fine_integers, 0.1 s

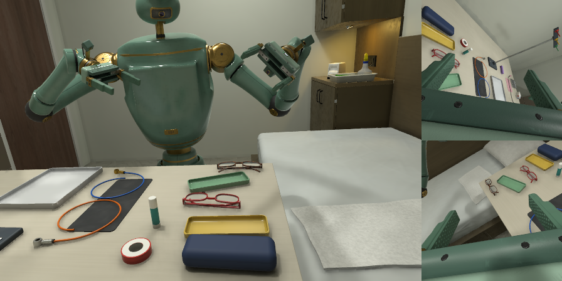R 440 -79 265, 36 83 -42, 89 -44 -11, 110. L 559 325 282, 73 -66 -19, -36 -60 72, 110. Camera 1278 195 318, -96 -2 -29, 0 100 -8
43952,-7901,26480,-19178,-10991,-11385,11000,55943,32513,28212,19064,793,11275,11000

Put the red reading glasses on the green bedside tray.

43956,-7908,26482,-19164,-10986,-11381,11000,58658,26513,27311,19173,251,10023,11000
